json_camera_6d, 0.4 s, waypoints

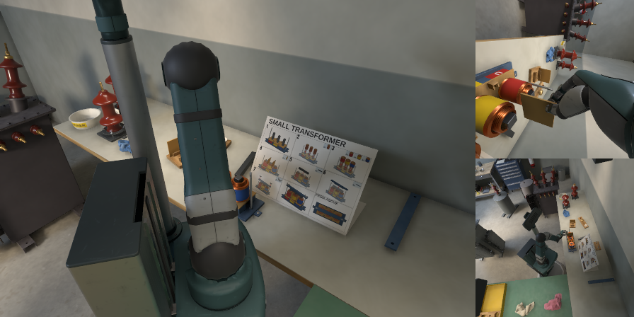R -121 -13 1097, 43 7 90, -85 -30 43, 0, tips 15 39 124, 20 53 126, 4 53 125. Base. Camera 814, -4 -82 -57
{"arm": {"position": [-0.121, -0.013, 1.097], "rotation": [-0.300, 0.951, 0.072, -0.852, -0.301, 0.428], "gripper": 0.000, "thumb": [0.015, 0.039, 0.124], "index": [0.020, 0.053, 0.126], "middle": [0.004, 0.053, 0.125]}, "base": [0.000, 0.000, 0.000]}

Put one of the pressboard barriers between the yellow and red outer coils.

{"arm": {"position": [-0.119, 0.034, 1.130], "rotation": [-0.299, 0.951, 0.072, -0.852, -0.301, 0.429], "gripper": 0.000, "thumb": [0.017, 0.053, 0.119], "index": [0.020, 0.040, 0.121], "middle": [0.004, 0.048, 0.123]}, "base": [0.000, 0.000, 0.000]}
